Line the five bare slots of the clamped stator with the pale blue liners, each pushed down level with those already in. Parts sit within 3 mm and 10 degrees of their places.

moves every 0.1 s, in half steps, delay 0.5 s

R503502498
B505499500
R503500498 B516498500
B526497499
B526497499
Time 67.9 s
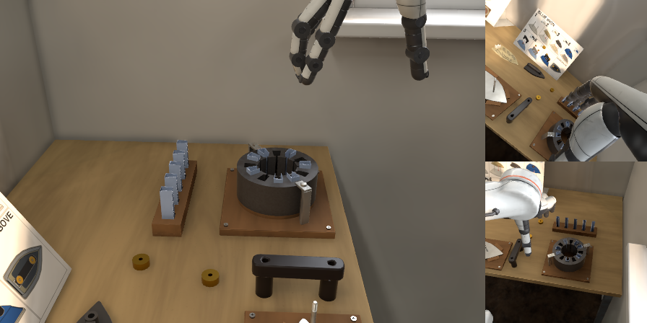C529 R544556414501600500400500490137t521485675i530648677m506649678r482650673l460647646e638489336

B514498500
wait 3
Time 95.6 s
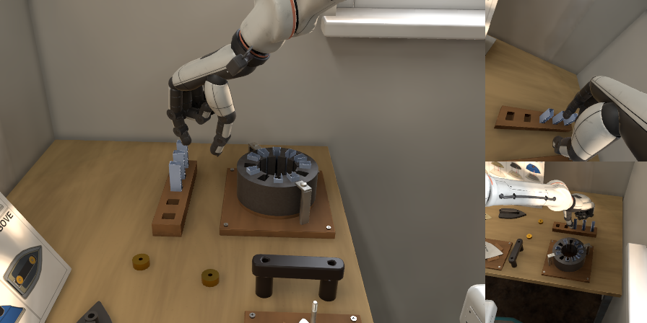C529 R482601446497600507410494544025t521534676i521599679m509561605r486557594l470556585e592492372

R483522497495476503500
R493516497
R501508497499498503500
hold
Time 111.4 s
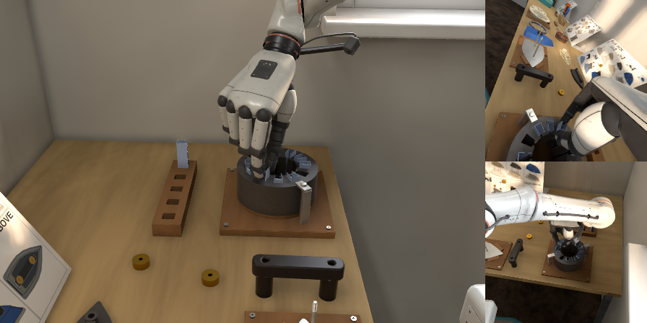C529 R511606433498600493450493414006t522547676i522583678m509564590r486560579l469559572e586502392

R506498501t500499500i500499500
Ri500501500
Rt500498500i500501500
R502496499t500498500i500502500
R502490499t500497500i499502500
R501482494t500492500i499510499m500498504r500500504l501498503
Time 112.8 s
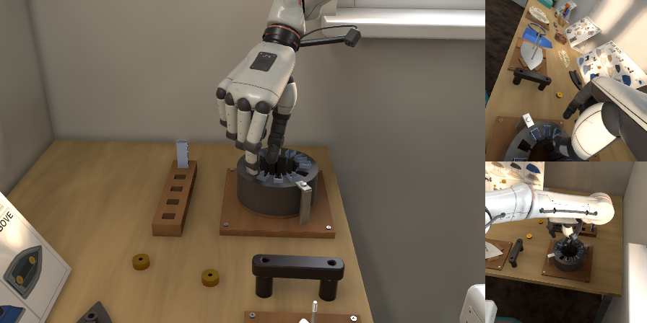C529 R510602431498600493450493414024t521535676i521598678m509561599r486557586l469556579e587501391

R503508498
R503506498
hold
hold
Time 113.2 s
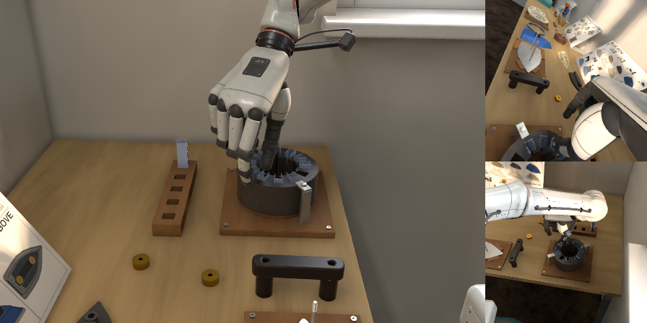C529 R508603426498600493450493414025t521534676i521599678m509561603r486557592l469556582e586500388

R502498496
R503492498t500499501
R499482503500504500500
R489478512501512502500
R471484532501526502500t500501500
R454494553500540500500
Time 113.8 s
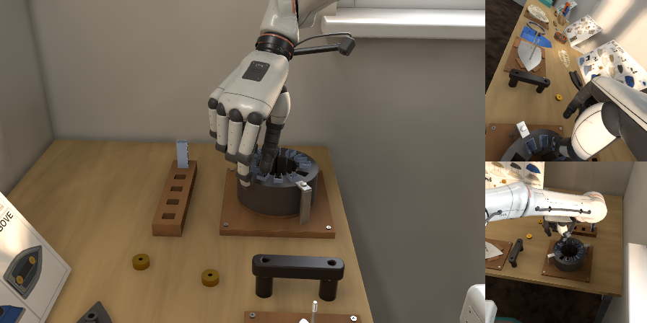C529 R508604426498600493450493414024t521535676i521599678m509562605r486557594l470556584e586500389

R440500571500554500500
R429500580502562503500
R425500586503566505500
R426500583503564505500
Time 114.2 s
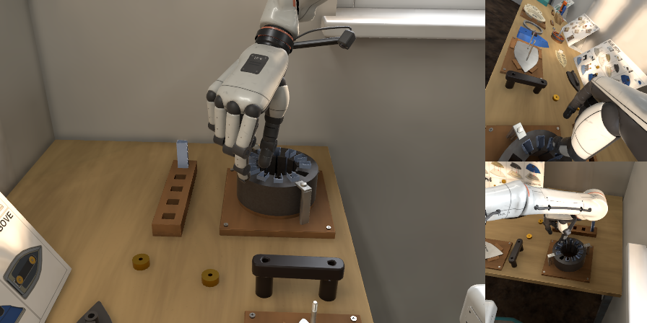C529 R506601428497600494446493416026t521534677i521599678m509562605r486557594l470556584e586499388

R428502582505564504500
R430506578506562505500
R448514558506546505500
R462522541506534505500
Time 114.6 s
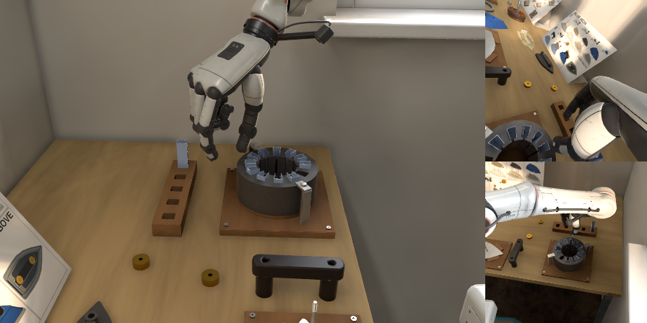C529 R493600443497600494419494442025t521535677i521599678m509562605r486557594l470556584e584503393

R482522520506518505500
R496514505505506504500
R502506499
hold
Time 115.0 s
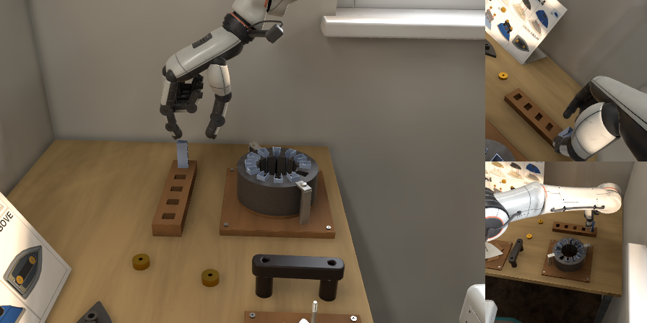C529 R476601461495600496401495486025t521535677i521599678m509562605r486557594l470556584e579508397

hold
hold
R503504498t500504500
R503510498t500506500i500497501
